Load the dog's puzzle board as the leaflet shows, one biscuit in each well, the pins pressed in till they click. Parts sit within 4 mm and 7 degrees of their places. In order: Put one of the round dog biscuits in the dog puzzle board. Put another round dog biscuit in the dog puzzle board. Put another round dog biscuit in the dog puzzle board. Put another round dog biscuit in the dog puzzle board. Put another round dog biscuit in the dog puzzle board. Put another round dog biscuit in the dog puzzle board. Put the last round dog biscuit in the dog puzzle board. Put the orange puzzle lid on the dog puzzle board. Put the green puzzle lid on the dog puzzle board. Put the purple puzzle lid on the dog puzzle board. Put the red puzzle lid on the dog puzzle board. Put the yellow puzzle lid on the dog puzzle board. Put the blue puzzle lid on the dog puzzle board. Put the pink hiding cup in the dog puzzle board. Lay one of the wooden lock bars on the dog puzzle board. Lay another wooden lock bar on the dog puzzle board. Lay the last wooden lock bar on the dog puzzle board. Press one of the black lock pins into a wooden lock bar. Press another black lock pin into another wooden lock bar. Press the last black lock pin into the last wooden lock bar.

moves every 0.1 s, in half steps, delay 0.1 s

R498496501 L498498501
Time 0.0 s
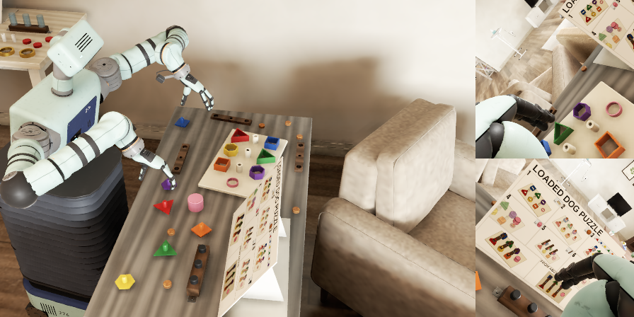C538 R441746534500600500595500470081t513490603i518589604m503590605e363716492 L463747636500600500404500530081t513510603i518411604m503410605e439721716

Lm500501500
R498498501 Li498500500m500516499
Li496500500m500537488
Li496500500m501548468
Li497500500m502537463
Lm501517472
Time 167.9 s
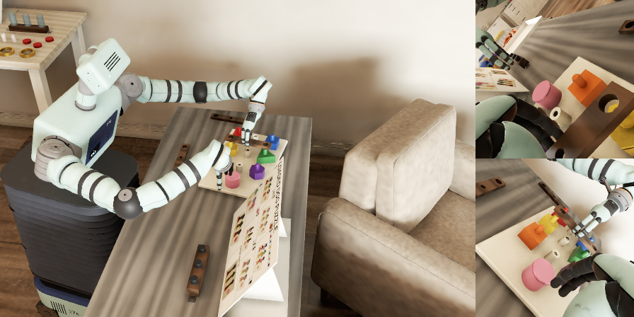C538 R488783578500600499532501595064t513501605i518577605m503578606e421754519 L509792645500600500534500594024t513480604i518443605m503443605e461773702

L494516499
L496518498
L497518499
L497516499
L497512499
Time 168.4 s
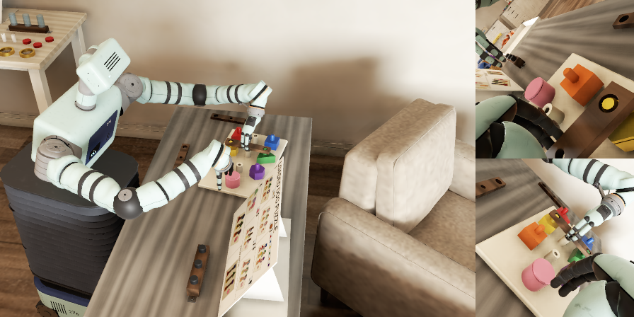C538 R488783578500600499532501595064t513501605i518577605m503578606e421754519 L508798645500600499535501594024t513480604i518443605m503443605e460777702

L497510499
L497504499
hold
L497496499
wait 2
Lt500489498i500507499m501504499
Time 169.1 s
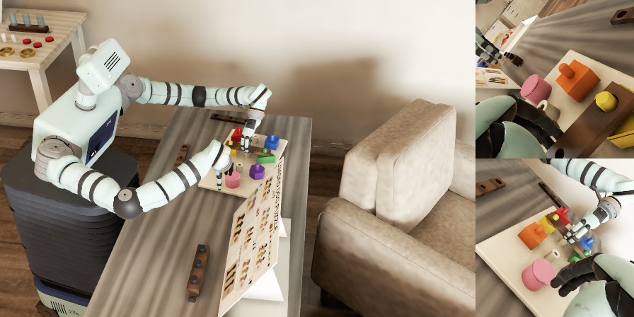C538 R488783578500600499532501595064t513501605i518577605m503578606e421754519 L508799645500600499535501594024t513480604i518443605m503443605e460778701

Lt501500500i500501500m500501500
L497494499t500501500i500499500m500499500
L497492499t500501500i500498500m499498500
L497482499t500501500i500498500m500497500
L496468500500502500500t500502500i500497500m500497500
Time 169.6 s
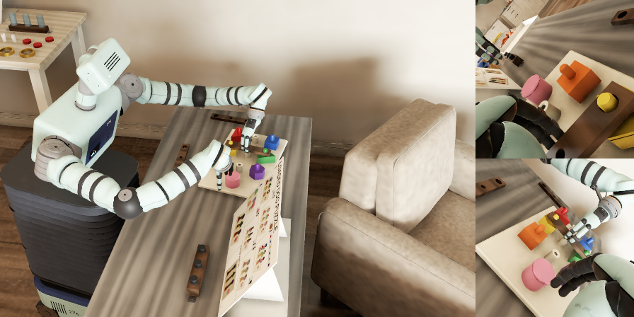C538 R488783578500600499532501595064t513501605i518577605m503578606e421754519 L508798645500600499535501594029t513482604i518440606m503440606e460777702

L490448504500504500500t500507500i500492500m500492500
L480432510500506500500t500508500i500492500m500492500
L455438530502510499500
L435452547500510500500t500503500m501497500
L432472549501510502500e468492555
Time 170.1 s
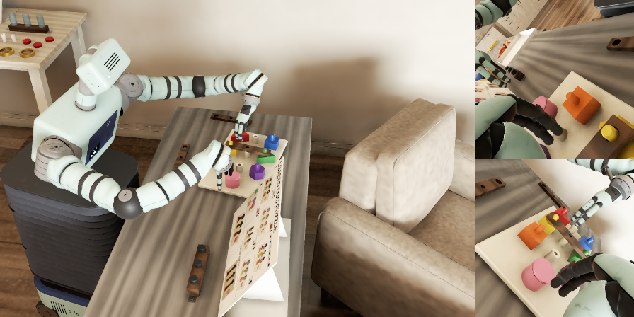C538 R488783578500600499531501595064t513501605i518577605m503578606e421754519 L500784651501600499541500591045t513490605i518432606m503432606e458768711

L441490541501508502500
L460498527
L474498516501504502500
hold
L494498501
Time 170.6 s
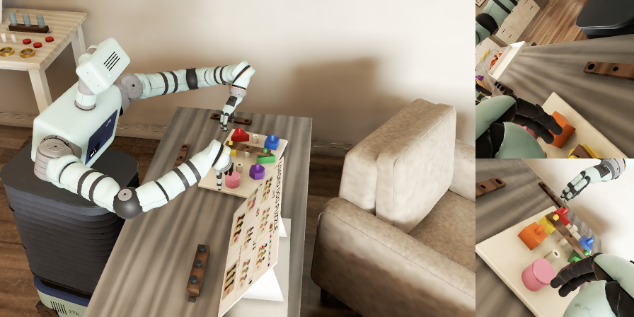C538 R488783578500600499532501595064t513501605i518577605m503578606e421754520 L490783658501600500545500589046t513490605i518432606m504431606e452768720

hold
hold
R497494499 L497494499
R496480500e499496510 L497480499e497460507
R494462501501500497500e495486519 L496462500499500498500e490422513
R493452500e491474527 L494452501e486416508
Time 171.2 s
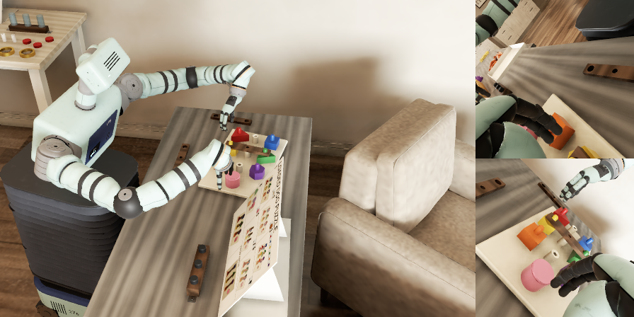C538 R488780578500600499531501595064t513501605i518577605m503578606e421752521 L490780658500600500545500589046t513490605i518432606m504431606e450759722

R494460499e493474530 L494460501e490430499
R499478498e497486530 L499476498e496454493
R503498498499500503500e502504522 L502496496501498502500e502480492
R502506496
hold
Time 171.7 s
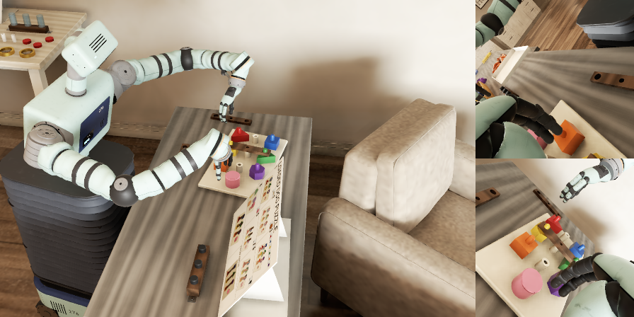C538 R488774578500600499531501595064t513501605i518577605m503578606e419749526 L490774658500600500545500590046t513490605i518432606m504431606e448747722

L497492499
hold
B500501501
B501509507
B501524518
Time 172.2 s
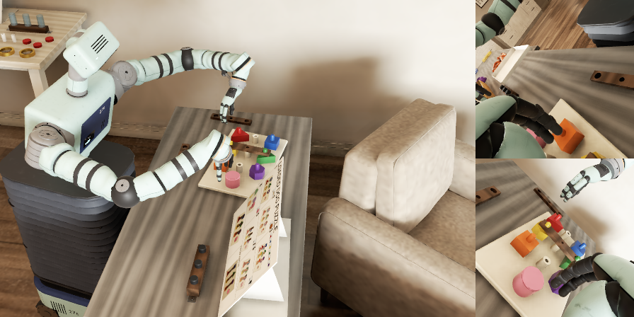C538 R488774579500600499531501595064t513501605i518577605m503578606e421749528 L490774659501600500544500590046t513490605i518432606m504431606e448747725

B502538529
B503547537
B502550539
B502547536
B502537529
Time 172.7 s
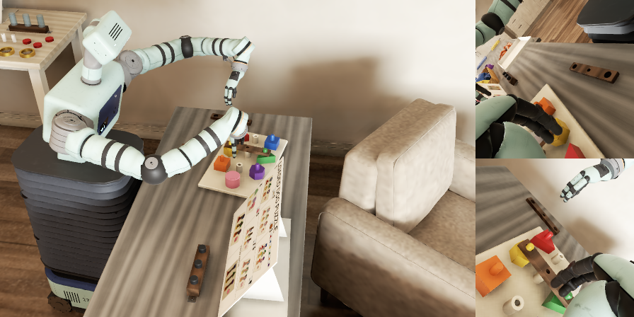C538 R502774624500600498518502598064t513501605i518577605m503578606e441749561 L494774704500600499532501595046t513490605i518432606m504431606e443747760

B501522517
hold
hold
hold
hold
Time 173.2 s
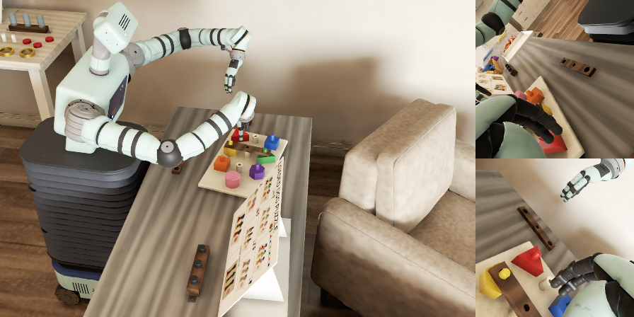C538 R504774631500600500515500599064t513501605i518577605m503578606e445749569 L493773710501600501529499596046t513490605i518432606m504431606e441747768

hold
hold
hold
hold
hold
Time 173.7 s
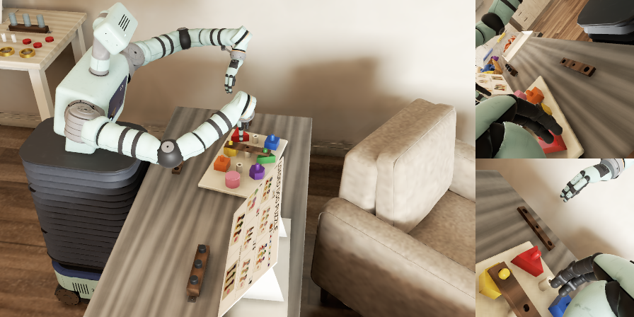C538 R504774632500600499515501599064t513501605i518577605m503578606e445749569 L493774712500600500529500596046t513490605i518432606m504431606e441747768

hold
R485502502500496500500t500504500i500495500m501495500
R473506505500488500500t500509500
R463510504500478500500t500504500i500495500m500495500
R452514506500468500500t500504500i500495500m500495500
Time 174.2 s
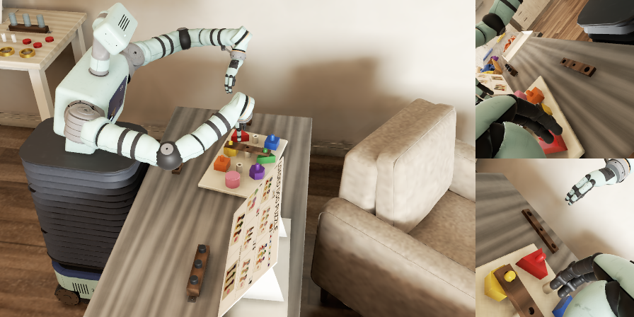C538 R500775633500600499509501600055t513506605i518573605m504574606e444751568 L493774712500600500529500596046t513490605i518432606m504431606e441747768

R440520509500458500500t499500500i500499500m500499500
R432524511501450502500t500506500i500497500m500498500
R428526513501446502500t500501500m500498500
R428526513500446500500t500503500i500497500
R426526513501446502500t500511499i500491499m500494499
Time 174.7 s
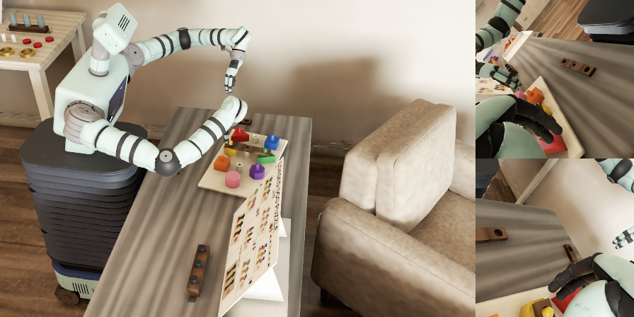C538 R481783637502600499461501592047t513509605i518569605m504569606e443757567 L493774712500600500529500596046t513490605i518432606m504431606e441747768

R426526513501444502500t500503500i500498500m500498500
R428526513501444502500t500499500i500502500m500501500
R428526513499446503500m500502500
R428526513498446501500
R428528513500446500500
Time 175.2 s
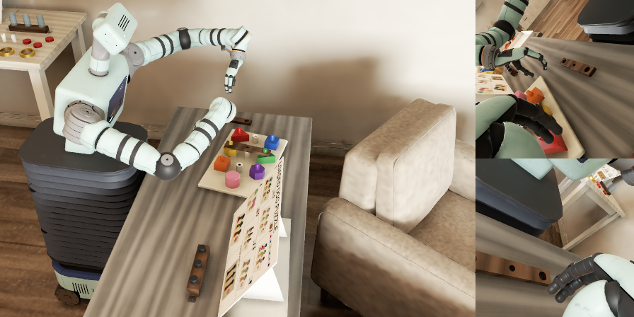C538 R464790640501600500424501564044t513511605i518568605m504568605e442762570 L493774712500600500529500596046t513490605i518432606m504431606e441747768

R428532513501446502500
R432534511499448503500
R446530507498456501500
R459526506500466500500
R476522503500478500500
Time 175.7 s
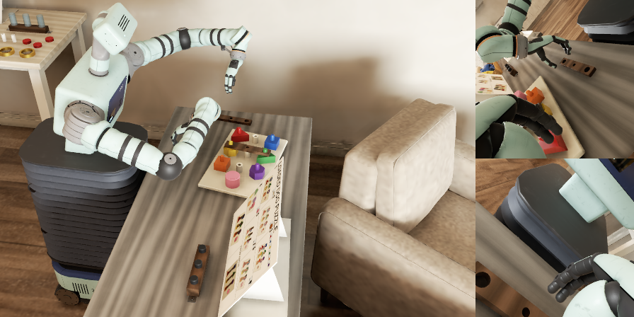C538 R446800644501600500402500520045t513510605i518568605m504568605e442766576 L493774712500600500529500596046t513490605i518432606m504431606e441747768

R488516500500486500500
R494506499
hold
hold
R499514498t500503500i500497500m500497500
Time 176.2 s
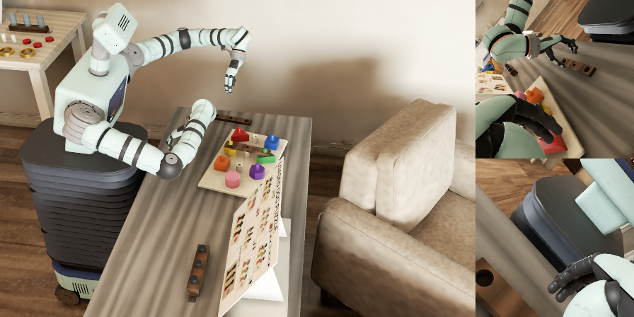C538 R445802644500600500401500514045t513510605i518568605m504568605e442767577 L493774712500600500529500596046t513490605i518432606m504431606e441747768

R499530498t500505500m500499500
R497530499t501512499i500493500m500497500e488530507
R497524499500500500500t500502500i500499500m500499500
R499518498t500498500
R499512498m500499500
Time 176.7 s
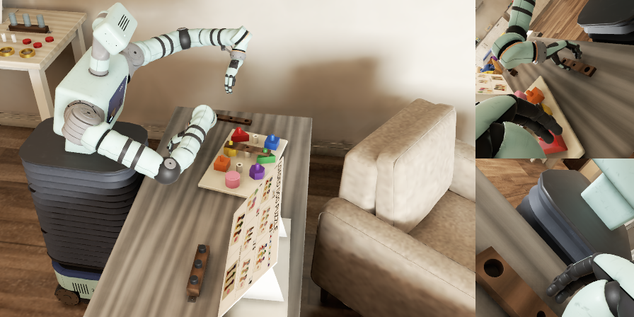C538 R445810644500600500401500514035t513517604i518564605m504566605e440773578 L493774712500600500529500596046t513490605i518432606m504431606e441747768

R497506499
hold
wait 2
Rt500506500i500495500m500495500
hold
Ri500495500m500495500
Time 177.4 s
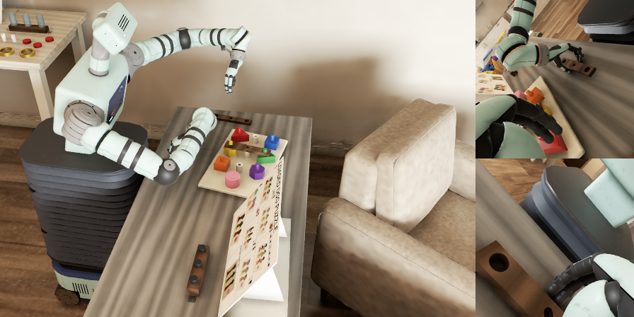C538 R445811644500600500401500514035t513516605i518563605m504563605e439774578 L493774712500600500529500596046t513490605i518432606m504431606e441747768

Rt500505500i500495500m500495500
Rt500505500i500495500m500495500
Rt500499500i500495500m499500500
Rt500508498i500496499m500498499
Rt501516495i500492497m500496498
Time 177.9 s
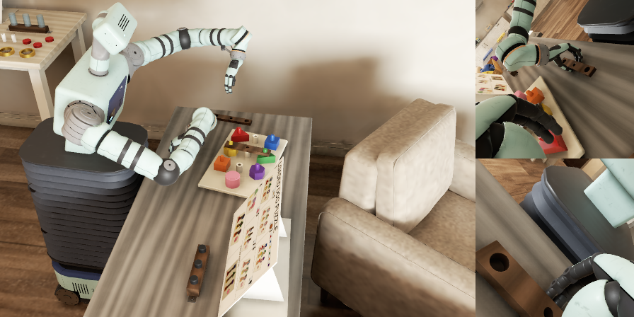C538 R445811644500600500401500514027t513518605i518558606m503559605e439774578 L493774712500600500529500596046t513490605i518432606m504431606e441747768

Rt502524492i499488496m501493497
Rt502522493
R499490498500502500500i499486497m500492498 L496504498
R499476498500506500500i500486496 L496516498
R499462498500514500500 L497532499
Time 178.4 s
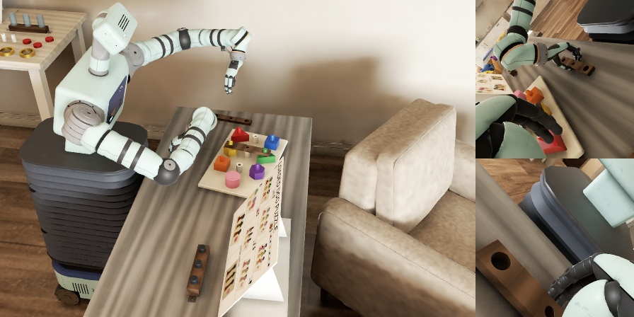C538 R445808644500600500402500518025t513521604i518558605m503559605e440773577 L493777712500600500529500596046t513490605i518432606m504431606e441748768

R502452496500526500500 L497548499
R510442494500538500500 L496562498
R520434490501546502500 L496578498
R533436485501550502500e499476468 L496578498
R546444479500552500500 L494564499
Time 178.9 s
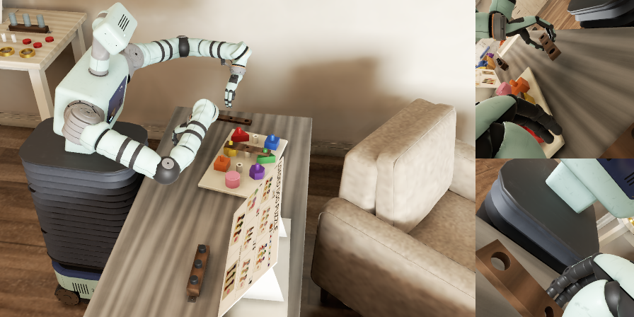C538 R452792641500600500417500555025t513521604i518558605m503558605e441766569 L492797712500600500529500596046t513490605i518432606m504431606e438759767

R555456475500554500500 L494546499
R561470474500554500500 L497526499
R565480472500552500500 L499512498
R568488473500552500500
R569496471500554500500
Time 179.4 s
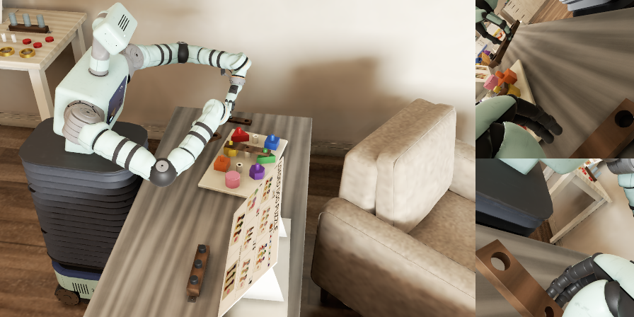C538 R468786635499600500451500587025t513521604i518558605m503558605e439761562 L492803711500600500529500596046t513490605i518432606m504431606e437763766

R568498470501554497500
R568498470501552497500
R569500471499552498500
R569502471499554498500
R569504471499554498500e499508503
